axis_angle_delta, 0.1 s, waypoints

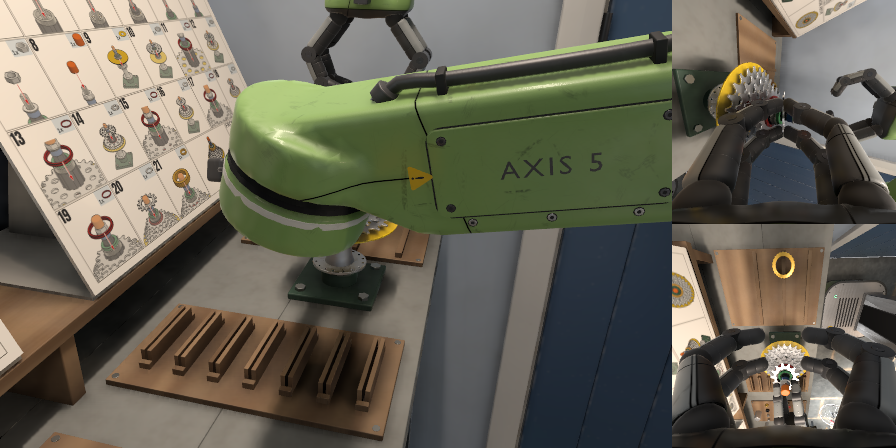R 515 -183 177, 1 0 -100, -100 0 -1, 36, tips 19 -26 131, 18 26 131, -18 26 131, -18 -26 131. L 513 -53 128, 15 -93 -34, 5 -34 94, 0, tips 19 5 146, 18 -7 146, -18 -6 146, -18 5 146. Base. Camera 397 435 300, 22 -89 -41, -97 -24 2

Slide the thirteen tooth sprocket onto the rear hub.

right position: 0.0 0.0 0.0; rotation: 0.33 0.43 -0.84 0.6; gripper: 3.6; thumb: 0.0 0.1 -0.1; index: 0.0 0.0 0.0; middle: 0.0 0.0 0.0; ring: 0.0 0.0 0.0
left position: 0.0 0.3 0.0; thumb: 0.0 0.1 0.0; index: 0.0 -0.1 0.0; middle: 0.0 -0.1 0.0; ring: 0.0 0.1 0.0
base: 0.0 -0.1 0.0
